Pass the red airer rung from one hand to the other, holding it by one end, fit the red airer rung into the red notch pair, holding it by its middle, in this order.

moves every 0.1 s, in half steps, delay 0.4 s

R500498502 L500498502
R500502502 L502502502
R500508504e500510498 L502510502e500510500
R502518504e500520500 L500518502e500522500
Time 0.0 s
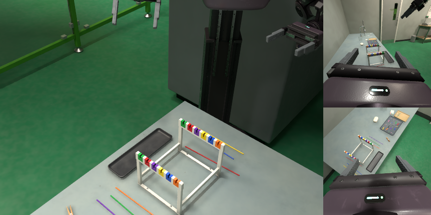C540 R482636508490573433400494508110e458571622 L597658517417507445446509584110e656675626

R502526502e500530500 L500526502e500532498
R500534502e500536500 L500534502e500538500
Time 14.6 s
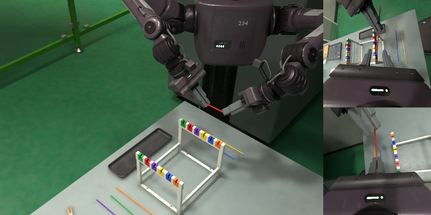C540 R538695487560575471432528432003e462626577 L552690473432571520567548557032e646640529

R498498496501508492500 L567464468
R493500491502514484500 L567468468
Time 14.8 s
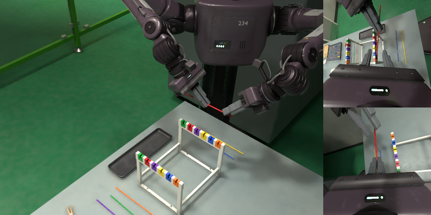C540 R538695487560575471432528432003e462626577 L552690473432571520567548557032e646640529

R486500486501520476500 L559476473
R484498482501524474500 L548484478
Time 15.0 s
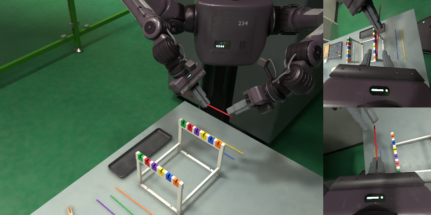C540 R538695487560575471432528432003e462626577 L556687470432571520567548557032e646639530

R484498482503524471500 L536488484
R486500484503524471500 L525494491
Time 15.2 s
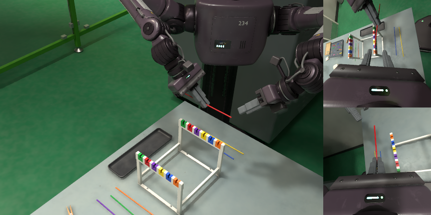C540 R538695487561573470431530434003e461627578 L562684467432571520567548557032e646637531

R484500482501524472500 L512498499
R484498482501524472500
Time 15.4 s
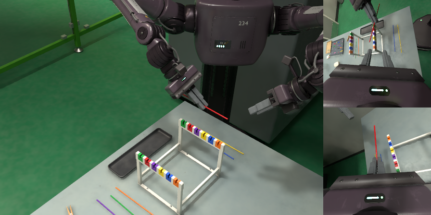C540 R536695484566566464429539441003e457631578 L570681463432571520567548557032e646636532

R482498482503526471500
R482498482503526471500
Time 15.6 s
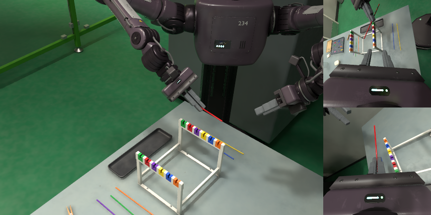C540 R535695483568561460429545446003e453636580 L573680462432571520567548557032e646636532

R484498482501524474500
R484500482501524474500
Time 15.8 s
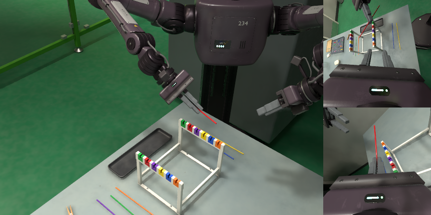C540 R532695480571552453430555455003e450642581 L574680461432571520567548557032e646636532

R482498482503524471500
R480498482503524471500
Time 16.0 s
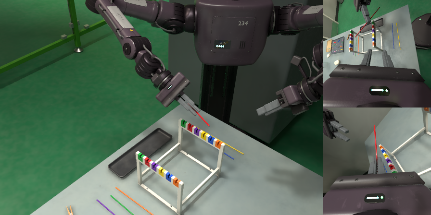C540 R530695477571545446432563463003e447647583 L574680461432571520567548557032e646636532

R480498482501526472500
R480498482501526472500
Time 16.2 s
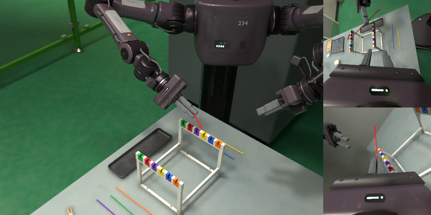C540 R528695475570538440436570469003e445651584 L574680461432571520567548557032e646636532

R480498482503524471500
R480500482503524471500
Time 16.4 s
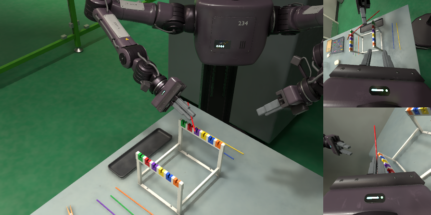C540 R526695473568531434442577476003e443656585 L574680461432571520567548557032e646636532

R480500482501524474500
R480500482501524474500
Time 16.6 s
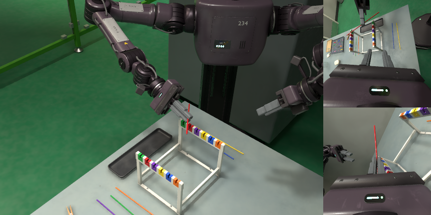C540 R523695470564524427448584482003e442659586 L574680461432571520567548557032e646636532

R478500483503526471500
R478500485503526471500
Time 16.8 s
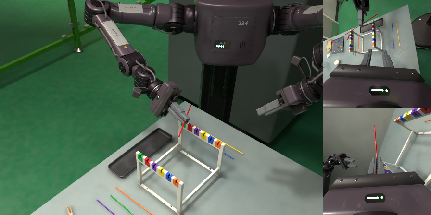C540 R521695468560518422457589487003e442661586 L574680461432571520567548557032e646636532

R478502485501524472500
R478506483501524472500
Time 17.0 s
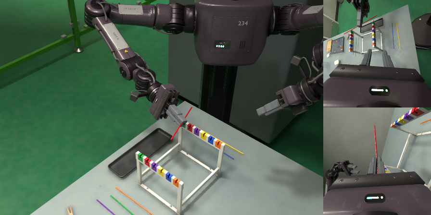C540 R518696466554512417465593491003e442663585 L574680461432571520567548557032e646636532

R478510483503524471500e515486456
R482520488501520478500e520478449
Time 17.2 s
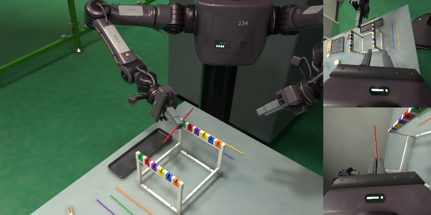C540 R516696463546508412475597495003e442663583 L574680461432571520567548557032e646636532

R489532495501514488500e524480447
R496534498e522486453
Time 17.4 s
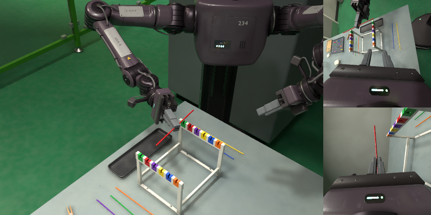C540 R513697461539503408485599498003e443663581 L574680461432571520567548557032e646636532

R500526500500502498500e516488464
R502518502e514492470
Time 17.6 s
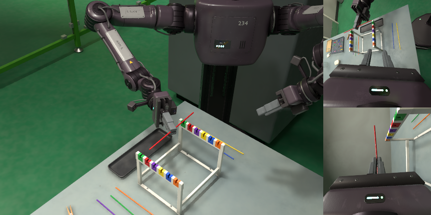C540 R510698459531501405496600500003e444662577 L574680461432571520567548557032e646636532

R502510504e513492476 L502498504
R502506504e508492485
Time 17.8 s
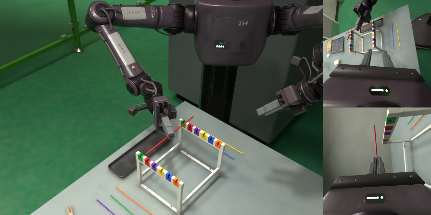C540 R509702459527500404499600500003e446659572 L574680461432571520567548557032e646636532

Re507496489
hold
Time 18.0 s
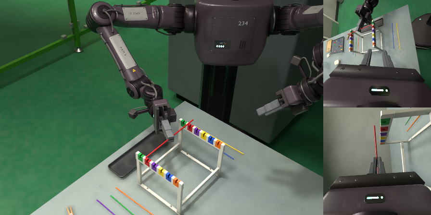C540 R509705459526500404500600500003e448658569 L574680461432571520567548557032e646636532

R500498502
hold
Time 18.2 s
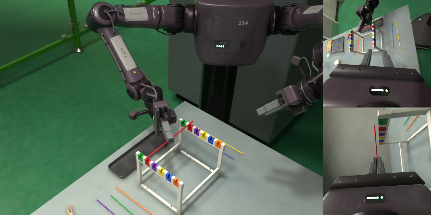C540 R509706459526500404500600500003e449657566 L574680461432571520567548557032e646636532

hold
hold
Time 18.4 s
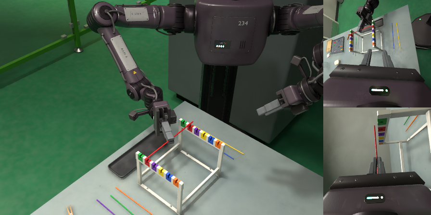C540 R509706459526500404500600500003e449657566 L574680461432571520567548557032e646636532

hold
hold
L502500502
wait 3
R502500502
R502504504
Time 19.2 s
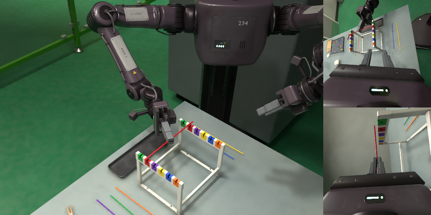C540 R509707459526500404500600500003e449657566 L574680461432571520567548557032e646636532

R502506504
R502506504
R502504502
R500504502
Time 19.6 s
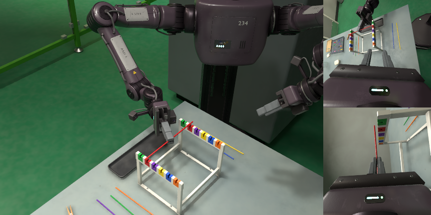C540 R509707459526500404500600500003e449657566 L574680461432571520567548557032e646636532

R500506502
R500506502e512496482
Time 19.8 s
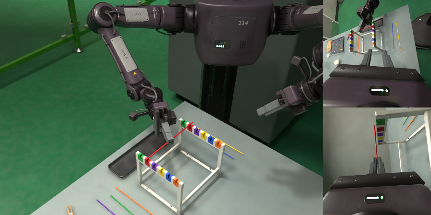C540 R509708459526500404500600500003e449657565 L574680461432571520567548557032e646636532

R500508502e515490478
R502508502e512490480
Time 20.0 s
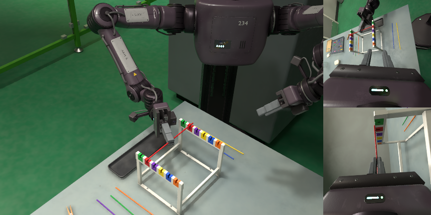C540 R509708459526500404500600500003e450658565 L574680461432571520567548557032e646636532

R502508504e510498483 L500498502
R502508504
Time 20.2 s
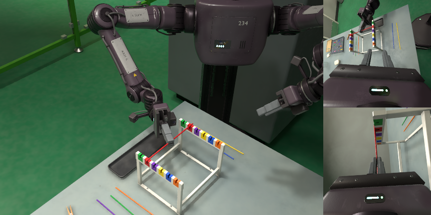C540 R509709459526500404500600500003e450658564 L574680461432571520567548557032e646636532

R500506502
R500502502
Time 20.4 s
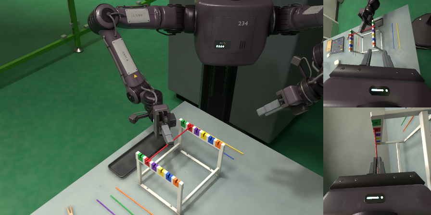C540 R509710459526500403500600500003e451657562 L574680461432571520567548557032e646636532

hold
hold
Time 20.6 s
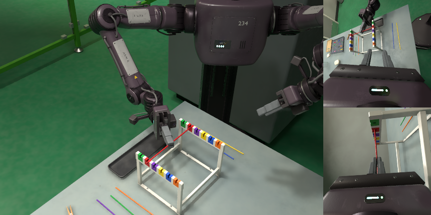C540 R509711459526500404500600500003e452657561 L574680461432571520567548557032e646636532

R500502502500500502529
hold
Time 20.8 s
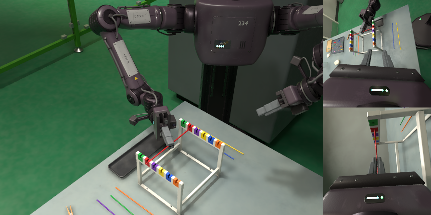C540 R509712459526499404500600500003e452657560 L574680461432571520567548557032e645636532

hold
hold
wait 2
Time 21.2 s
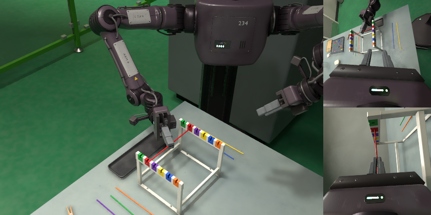C540 R509712459526499404500600499003e452657560 L574680461432571520567548557032e645636531

R502496504500500500500
hold
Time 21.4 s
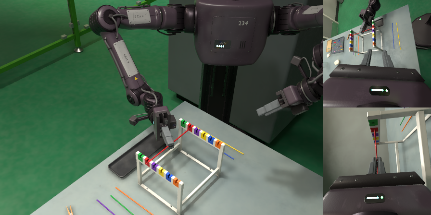C540 R509712459526500404500600500011e452657560 L574680461432571520567548557032e645636531

R493498509
R480498521
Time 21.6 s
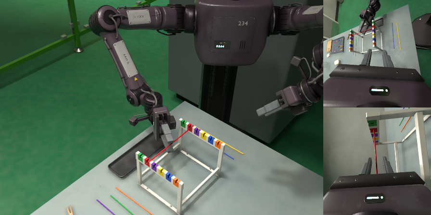C540 R509713459526500404500600500032e452657560 L574680461432571520567548557032e645636531

R470486532
R464468537
